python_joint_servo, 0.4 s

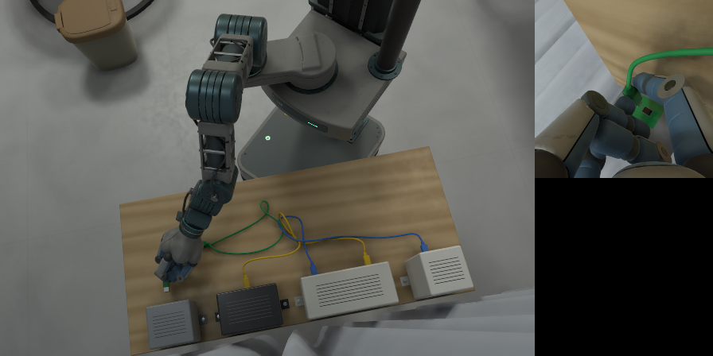R joints 46 -74 51 107 27 -27 -59, 726 15 60, 82 -2 -57, 3 100 1, 0, tips 0 22 127, 27 0 164, 0 -18 95, 3 0 147. Torso joints 564. Base. Camera 632 345 1211, -23 -23 -95, -59 81 -5
arm.servo_j([0.807, -1.295, 0.886, 1.875, 0.468, -0.474, -1.027])
arm.gripper.move(0.000)
arm.move_thumb(0.000, 0.022, 0.127)
arm.move_index(0.027, 0.000, 0.164)
arm.move_middle(0.000, -0.018, 0.095)
arm.move_ring(0.003, 0.000, 0.147)
torso.move(0.564)
base.move(0.000, 0.000, 0.000)

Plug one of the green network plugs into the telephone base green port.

arm.servo_j([0.792, -1.302, 0.923, 1.855, 0.495, -0.515, -1.019])
arm.move_thumb(0.000, 0.029, 0.120)
arm.move_index(0.022, 0.000, 0.161)
arm.move_middle(0.000, -0.023, 0.096)
arm.move_ring(0.010, 0.000, 0.142)
